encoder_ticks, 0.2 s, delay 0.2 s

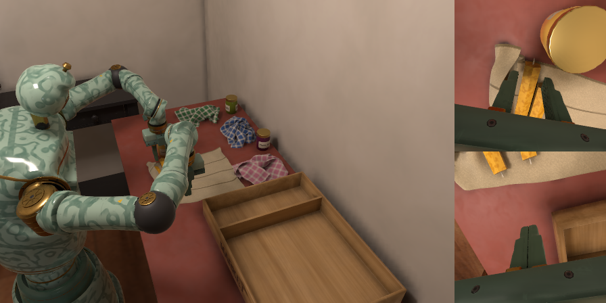R joints 122 40 -97 110 -112 110 -57, 493 -166 105, 1 -1 -100, 100 0 1, 0. L joints 112 35 -94 114 129 -106 26, 470 120 47, 0 0 -100, 100 6 0, 34. Torso joints 197. Base. Camera 308 -1020 906, 28 75 -60, 93 -35 -1
3439,2506,949,3296,770,3302,1396,0,3320,2445,981,3341,3515,838,2341,34,197,0,0,2048

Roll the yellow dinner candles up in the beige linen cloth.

3439,2506,949,3296,770,3302,1396,5,3295,2445,976,3342,3480,852,2336,34,197,0,0,2048
